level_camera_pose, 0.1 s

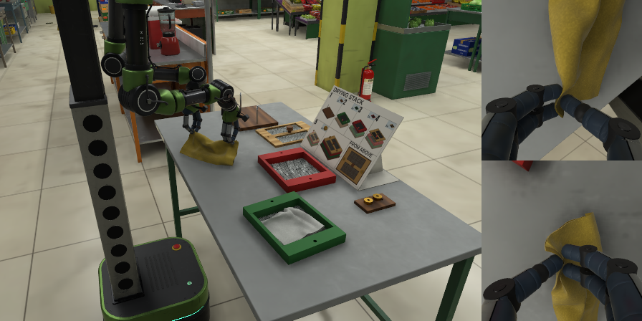R -46 656 1438, -2 100 -4, -53 -4 -84, 0, tips 0 -8 143, 12 8 145, -12 8 145. L -220 656 1545, 2 100 2, -53 3 -85, 0, tips 0 7 143, 12 -8 145, -12 -8 144. Base. Camera 746, -1 46 89, 100 1 0
R488664609498600496447496416000t500500500i500500500m500500500 L445664636502600502447503415000t500500500i500500500m500500500 B500500500

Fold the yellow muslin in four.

R495671620498600497447496416000t500504499i500495498m500498499 L451671647502600503447504415000t500497499i500503499m500502499
